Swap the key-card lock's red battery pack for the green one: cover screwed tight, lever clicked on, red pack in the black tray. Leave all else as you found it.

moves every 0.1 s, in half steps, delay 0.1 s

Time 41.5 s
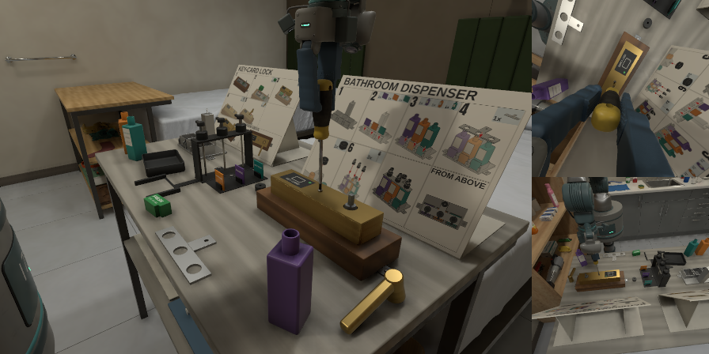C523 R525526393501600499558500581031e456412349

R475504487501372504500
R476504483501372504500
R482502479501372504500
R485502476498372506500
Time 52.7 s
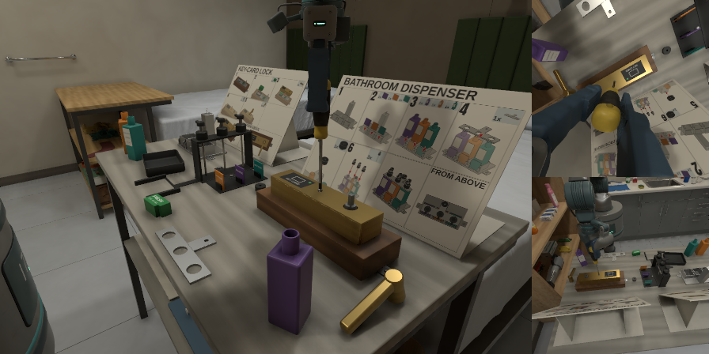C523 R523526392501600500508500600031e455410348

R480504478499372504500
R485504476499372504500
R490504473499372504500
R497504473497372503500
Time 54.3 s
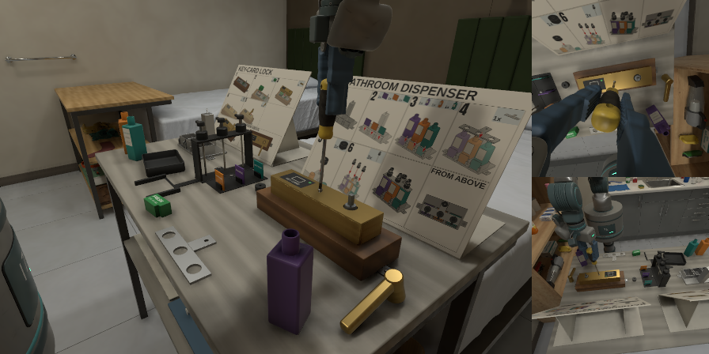C523 R529526385499600500523501403031e458411344

R494482492499520497500
R489486488498558499500
R483494488500592500500
R479496488500614500500
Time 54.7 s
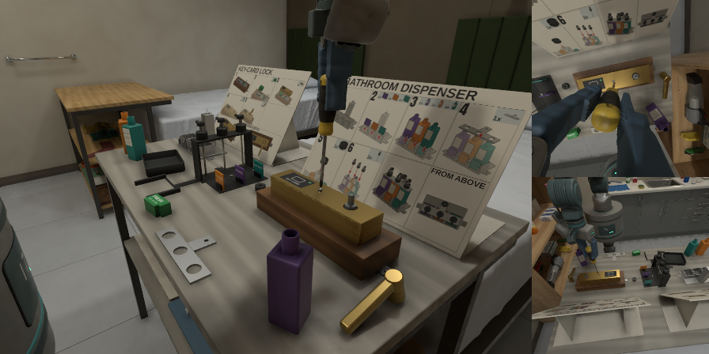C523 R528524383500600500504500400031e457409343

R475496493500626500500
R473498499500628500500
R472498507500628500500
R475496510500628500500
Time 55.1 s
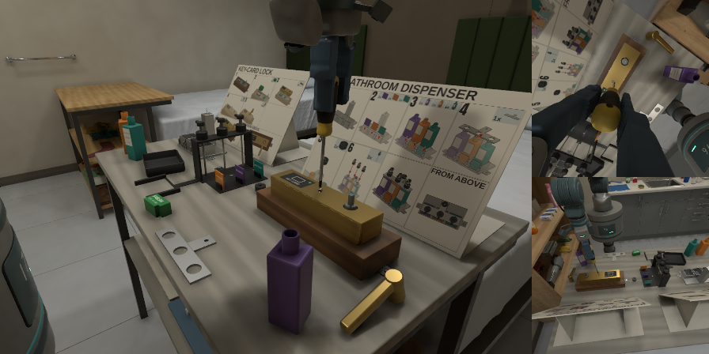C523 R524524382500600500427500432031e455407342

R478496515500628500500
R483498519500628500500
R488498523500628500500
R492498523500630500500
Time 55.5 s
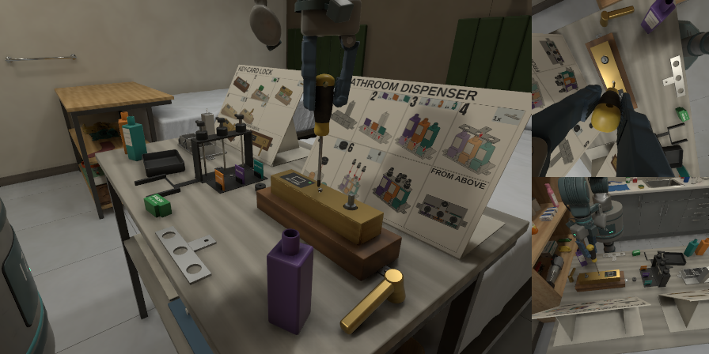C523 R520524386500600500401500513031e453406343

R496496522500630500500
R502496524501630498500
R509496522501628498500
R512498519501628498500
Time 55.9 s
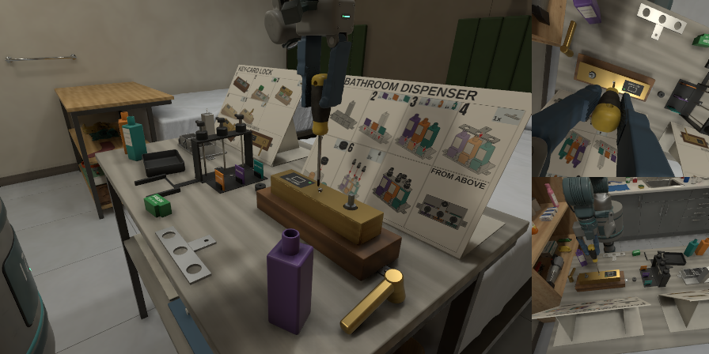C523 R520524391500600500449500586031e453407346

R516498514501628498500
R520498509501628498500
R522496504501630498500
R522496499500630500500
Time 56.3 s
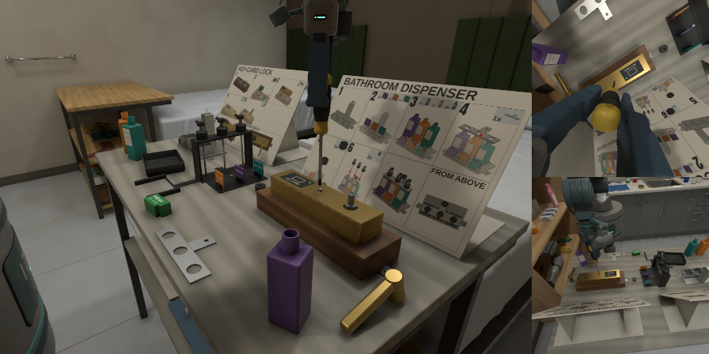C523 R524524393500600500534500594031e455410348

R519496494500628500500
R517498489499622497500
R512496491499592497500
R504496495499554497500
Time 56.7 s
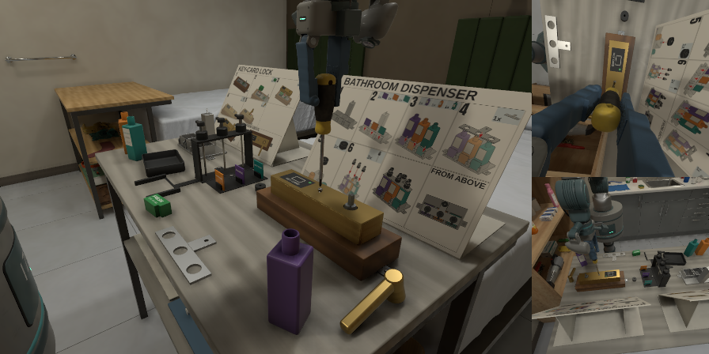C523 R528524392500600500593500536031e458412347

R499500497500522500500
R496504499500508500500
R498510499
R498512499
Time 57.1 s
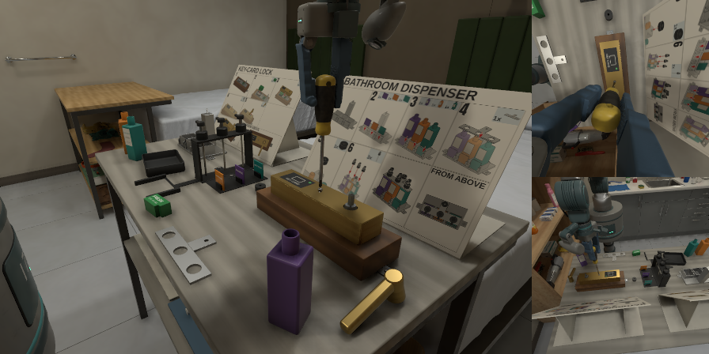C523 R529524392500600500598500520031e458412347

R496510499
hold
hold
R498504499
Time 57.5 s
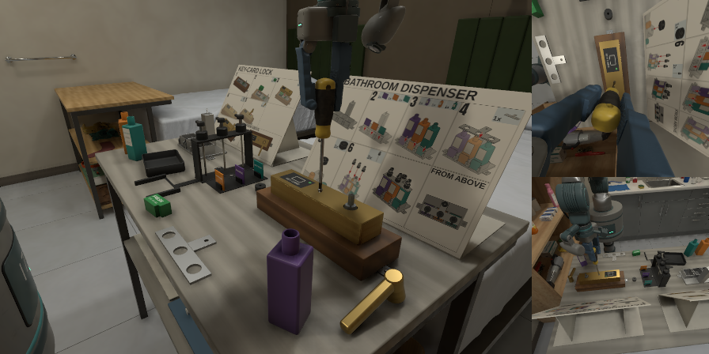C523 R529526392500600500598500520031e459413348

hold
R493504502500474500500
R485504507500428500500
R478504509500388500500
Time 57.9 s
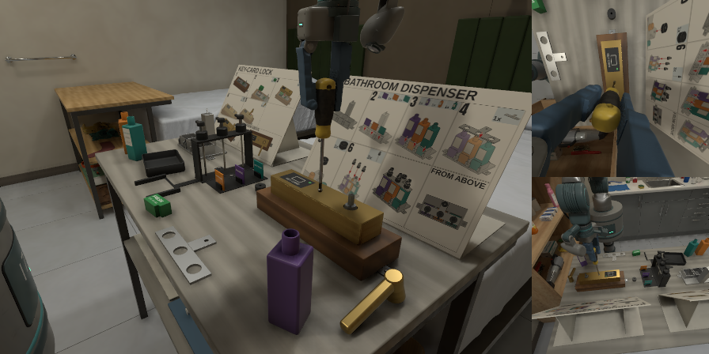C523 R528526392500600500595500531031e459413348

R473504505502374501500
R473504499501372503500
R473504493501372503500
R474504489501372504500
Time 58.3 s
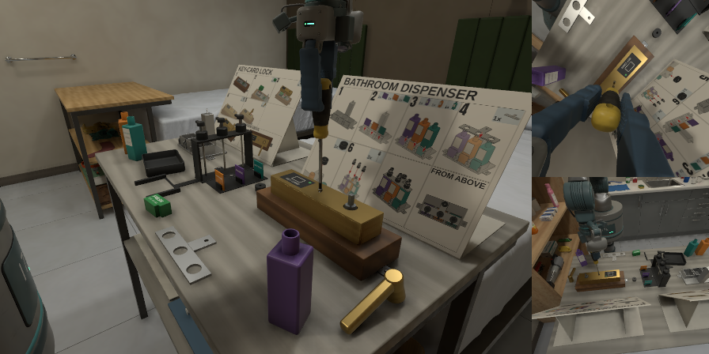C523 R524526393501600500540500592031e456411348

R476504483501372504500
R479504480499372504500
R485504478499372504500
R490504475497372503500
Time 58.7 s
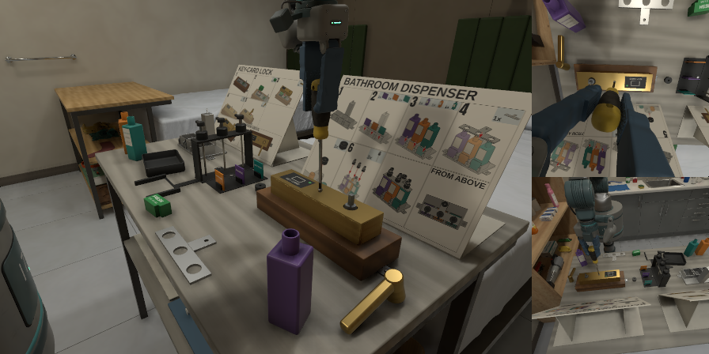C523 R521526390502600501455500589031e454408346

R495504473497372503500
R499504472497372503500
R505504474497372503500
R508504477496372501500
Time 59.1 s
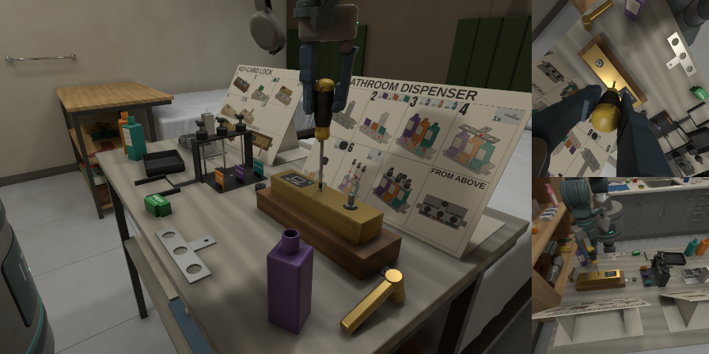C523 R521526386501600502403500523031e453407344

R511504481496372501500
R516504484496372501500
R519504488496372501500
R519504494496372499500
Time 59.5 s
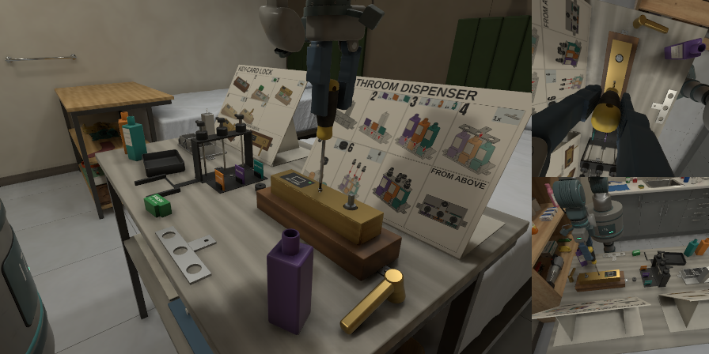C523 R524526383499600501420500440031e455408343

R520504498497370497500
R518504504497370497500
R516504508498372499500
R510498508499398497500
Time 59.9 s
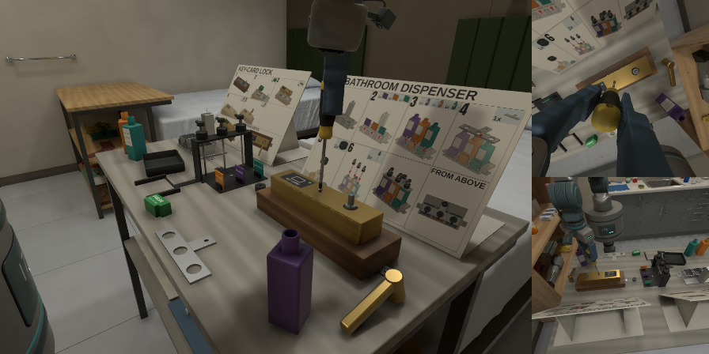C523 R528526384499600501496501400031e458410343

R502488505499444497500
R495484496499498497500
R493484489498540499500
R488492487500576500500
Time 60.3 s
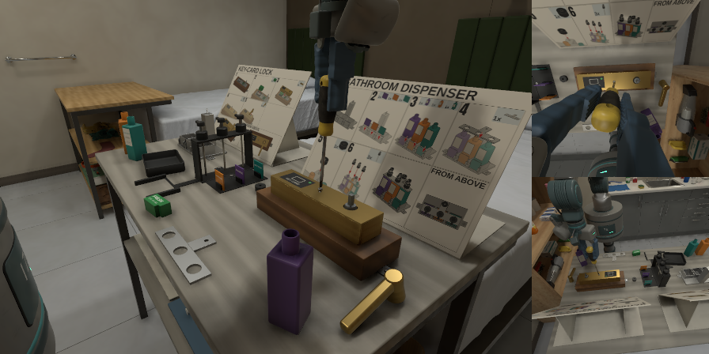C523 R529524384500600500524500403031e458410344

R481496487500604500500
R475496491500622500500
R472496495500628500500
R471496503498628499500
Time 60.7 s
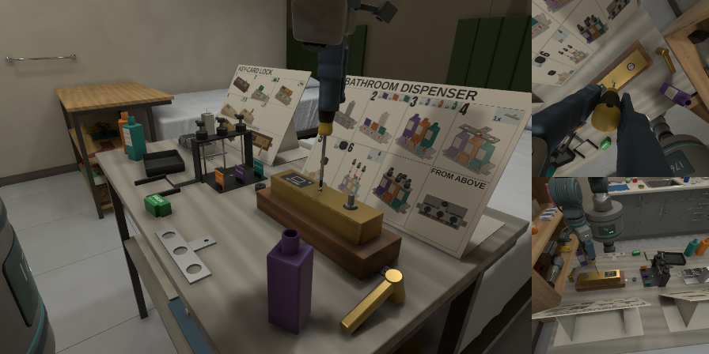C523 R526524382500600500453500412031e456408342

R474498508500628500500
R476496513500628500500
R480498516500628500500
R484496522500628500500
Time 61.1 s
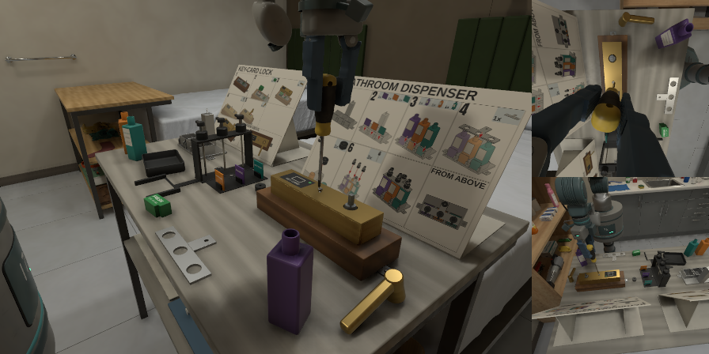C523 R521524384500600500402500480031e453406343

R490498524500630500500
R494498523500630500500
R500498523500628500500
R505496523501628498500
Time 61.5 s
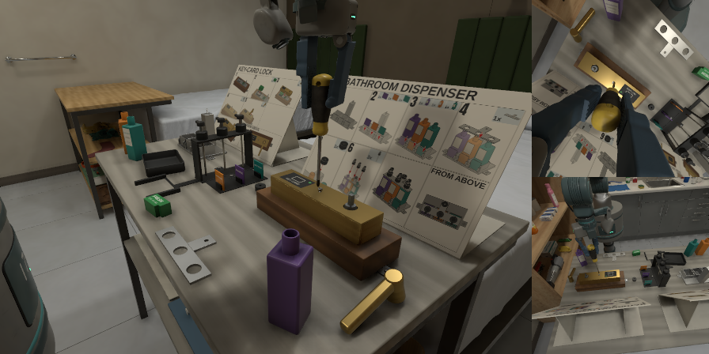C523 R519524389499600500423500564031e453407345

R512496521501630498500
R515496518501630498500
R519498513501628498500
R521498507501628498500
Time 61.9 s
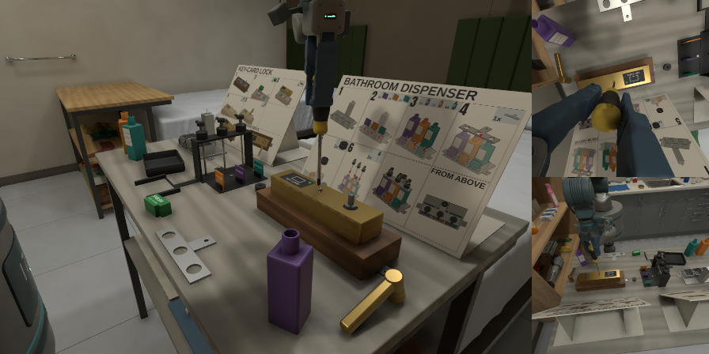C523 R522524393499600500501500600031e454409347

R523496502501628498500
R522496497500630500500
R520496492498630499500
R514498490498608499500
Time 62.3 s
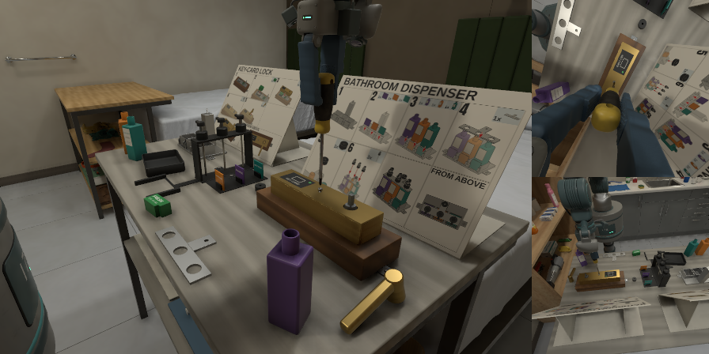C523 R527524393499600501579500562031e457412348

R507496492499572497500
R500498494501536498500
R497500497500514500500
R496506499
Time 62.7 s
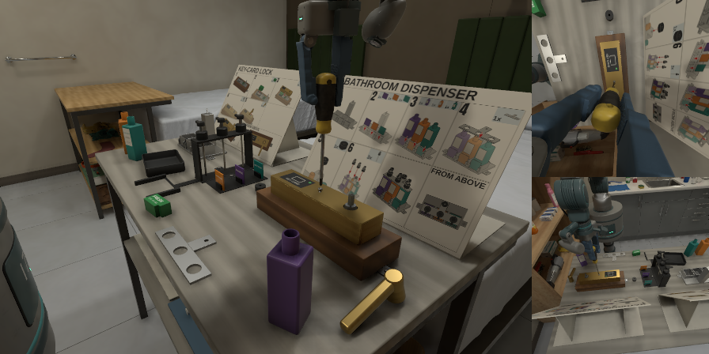C523 R529524392500600500598500521031e458412347

R498512499
R498514499
hold
hold
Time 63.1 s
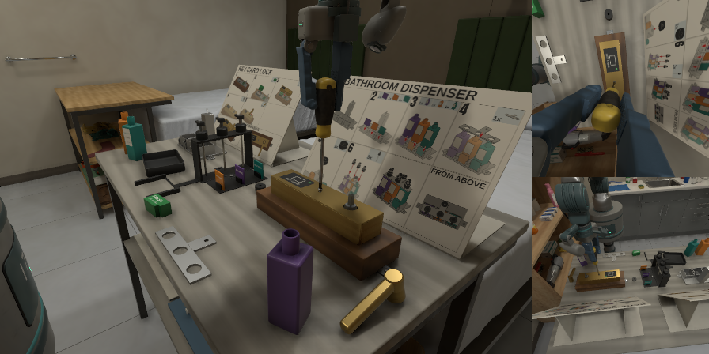C523 R529526392500600500598500521031e459413348

R490504505500452500500
R481504510500404500500
R473504510500374500500
R473504503502372501500
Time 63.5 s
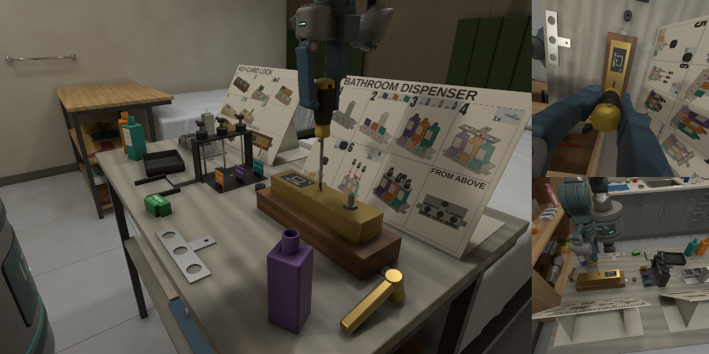C523 R527526393500600499582500558031e458413348

R474504495501372503500
R474504491501372503500
R476504485501372503500
R479504482501372503500
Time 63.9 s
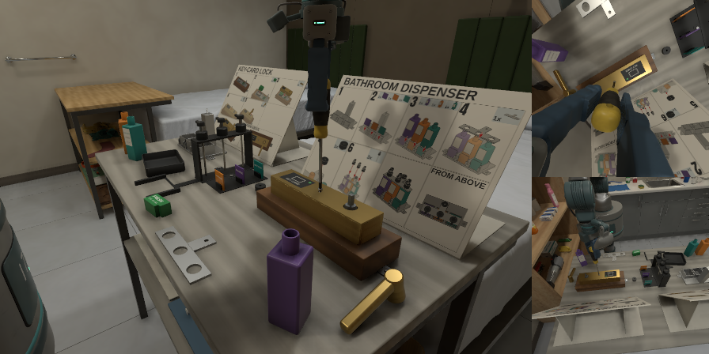C523 R522526392501600500508500600031e455410348

R484504480499372504500
R487504476497372503500
R492504474497372503500
R497504471499372504500
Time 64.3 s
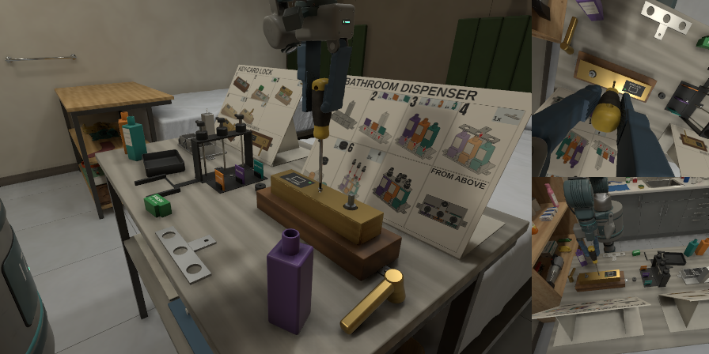C523 R520525389501600501429500570031e453408346

R503504473499372502500
R507504475497372501500
R512504479496372501500
R517502483496372501500
